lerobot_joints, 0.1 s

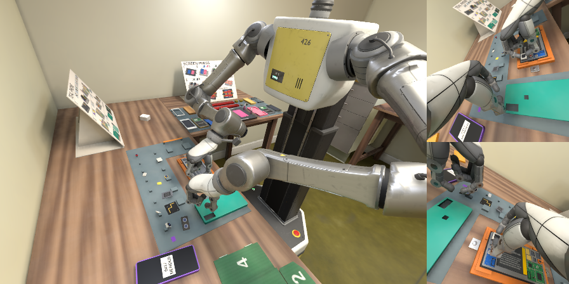R joints 38 24 -79 116 2 -94 99, 490 26 27, 3 13 -99, 99 -10 1, 4, tips 17 36 122, 19 65 124, 7 48 74, -11 44 66. L joints 50 62 -79 119 51 -36 18, 546 160 54, 0 0 -100, -50 87 0, 2, tips 17 -37 122, 19 -65 124, 7 -47 80, -11 -44 71. Torso joints 735. Base. Camera 744 496 528, -45 -71 -54, -86 50 7
{"right_j1.pos": 37.6, "right_j2.pos": 23.7, "right_j3.pos": -78.6, "right_j4.pos": 116.2, "right_j5.pos": 1.7, "right_j6.pos": -93.6, "right_j7.pos": 99.1, "right_grip.pos": 4, "right_thumb_x.pos": 17.3, "right_thumb_y.pos": 36.4, "right_thumb_z.pos": 122.4, "right_index_x.pos": 18.6, "right_index_y.pos": 65.3, "right_index_z.pos": 123.6, "right_middle_x.pos": 6.5, "right_middle_y.pos": 47.6, "right_middle_z.pos": 73.8, "right_ring_x.pos": -11.0, "right_ring_y.pos": 44.3, "right_ring_z.pos": 65.5, "left_j1.pos": 49.6, "left_j2.pos": 61.9, "left_j3.pos": -78.5, "left_j4.pos": 119.2, "left_j5.pos": 51.0, "left_j6.pos": -35.6, "left_j7.pos": 17.9, "left_grip.pos": 2, "left_thumb_x.pos": 17.5, "left_thumb_y.pos": -37.3, "left_thumb_z.pos": 122.2, "left_index_x.pos": 18.6, "left_index_y.pos": -65.0, "left_index_z.pos": 123.8, "left_middle_x.pos": 7.1, "left_middle_y.pos": -46.9, "left_middle_z.pos": 80.0, "left_ring_x.pos": -11.0, "left_ring_y.pos": -43.7, "left_ring_z.pos": 71.0, "t1.pos": 734.8, "forward.pos": 0.0, "left.pos": 0.0, "turn_left.pos": 0.0}

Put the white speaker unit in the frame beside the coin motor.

{"right_j1.pos": 37.4, "right_j2.pos": 23.9, "right_j3.pos": -78.6, "right_j4.pos": 116.1, "right_j5.pos": 1.7, "right_j6.pos": -92.9, "right_j7.pos": 99.0, "right_grip.pos": 0, "right_thumb_x.pos": 17.3, "right_thumb_y.pos": 39.4, "right_thumb_z.pos": 121.6, "right_index_x.pos": 18.8, "right_index_y.pos": 62.6, "right_index_z.pos": 123.2, "right_middle_x.pos": 6.5, "right_middle_y.pos": 47.6, "right_middle_z.pos": 73.8, "right_ring_x.pos": -11.0, "right_ring_y.pos": 44.4, "right_ring_z.pos": 65.8, "left_j1.pos": 49.6, "left_j2.pos": 61.9, "left_j3.pos": -78.5, "left_j4.pos": 119.2, "left_j5.pos": 51.0, "left_j6.pos": -35.5, "left_j7.pos": 17.9, "left_grip.pos": 2, "left_thumb_x.pos": 17.7, "left_thumb_y.pos": -36.9, "left_thumb_z.pos": 122.2, "left_index_x.pos": 18.5, "left_index_y.pos": -64.7, "left_index_z.pos": 123.7, "left_middle_x.pos": 7.0, "left_middle_y.pos": -47.2, "left_middle_z.pos": 80.3, "left_ring_x.pos": -11.0, "left_ring_y.pos": -43.7, "left_ring_z.pos": 71.1, "t1.pos": 734.8, "forward.pos": -0.1, "left.pos": 0.1, "turn_left.pos": 0.0}
